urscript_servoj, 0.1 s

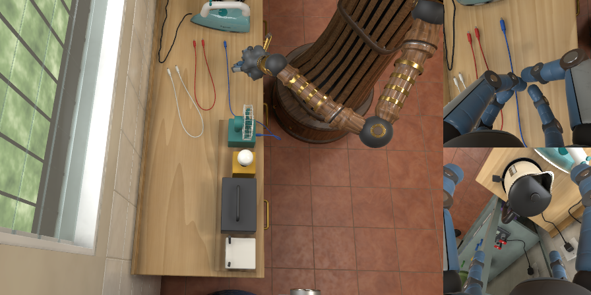R joints -18 104 73 139 -109 -93 -81, 334 -510 345, 5 0 -100, 75 -66 4, 195, tips 0 -110 179, 109 0 179, 0 109 179, -109 0 179. L joints 37 71 -98 114 78 -53 72, 570 -112 104, 0 -62 -78, -100 5 -4, 23, tips 0 21 162, -8 0 166, 0 -21 163, -41 0 181. Torso joints 331. Base. Camera 1139 536 1560, -18 -25 -95, -83 56 1
servoj([-0.3220, 1.8146, 1.2665, 2.4207, -1.9102, -1.6149, -1.4149]) # right
rq_move(0) # right
set_thumb([0.000, -0.110, 0.179]) # right
set_index([0.109, 0.000, 0.179]) # right
set_middle([0.000, 0.109, 0.179]) # right
set_ring([-0.109, 0.000, 0.179]) # right
servoj([0.6421, 1.2405, -1.7106, 1.9852, 1.3671, -0.9236, 1.2521]) # left
rq_move(225) # left
set_thumb([0.000, 0.021, 0.162]) # left
set_index([-0.008, 0.000, 0.166]) # left
set_middle([0.000, -0.021, 0.163]) # left
set_ring([-0.041, 0.000, 0.181]) # left
set_torso([0.331])
set_base([0.000, 0.000, 0.0000])

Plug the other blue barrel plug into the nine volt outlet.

servoj([-0.3211, 1.8142, 1.2683, 2.4211, -1.9093, -1.6147, -1.4157]) # right
servoj([0.5607, 1.2332, -1.6958, 1.9103, 1.4207, -0.9251, 1.1784]) # left
set_thumb([0.000, 0.022, 0.162]) # left
set_index([-0.019, 0.000, 0.156]) # left
set_middle([0.000, -0.022, 0.163]) # left
set_ring([-0.028, 0.000, 0.176]) # left
set_base([0.000, 0.000, -0.0002])
